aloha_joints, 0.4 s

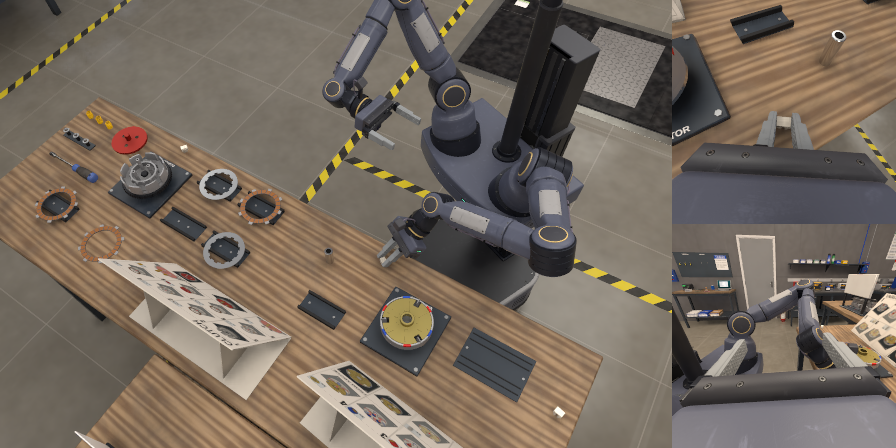R joints 24 18 25 109 53 88 54, 344 -59 283, -31 95 -7, 94 32 9, 110. L joints 35 57 62 123 56 -60 87, 518 108 27, 68 -11 -73, -16 -99 0, 20. Torso joints 524. Base. Camera 946 697 1329, -24 -49 -84, -84 53 -7
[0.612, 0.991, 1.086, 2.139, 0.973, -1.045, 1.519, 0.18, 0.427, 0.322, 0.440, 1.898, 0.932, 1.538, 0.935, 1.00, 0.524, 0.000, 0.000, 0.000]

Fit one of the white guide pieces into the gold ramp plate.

[0.610, 0.902, 1.150, 2.126, 1.102, -1.073, 1.508, 0.12, 0.427, 0.322, 0.440, 1.898, 0.933, 1.538, 0.935, 1.00, 0.524, 0.000, 0.000, 0.000]
